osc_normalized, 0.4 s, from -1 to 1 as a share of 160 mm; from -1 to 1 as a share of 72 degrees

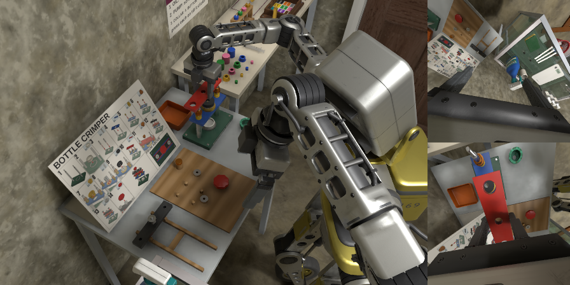R 400 -420 1045, 1 0 -100, -85 52 0, 44. L 316 119 1349, 29 -1 -96, 0 100 -1, 110. Base. Camera 386 533 1953, -1 -63 -78, -100 3 0

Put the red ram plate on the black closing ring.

[-0.090, -0.375, -0.066, 0.000, 0.000, 0.000, 0.43, 0.000, 0.000, 0.000, 0.000, 0.000, 0.000, -1.00, 0.000, 0.000, 0.000]
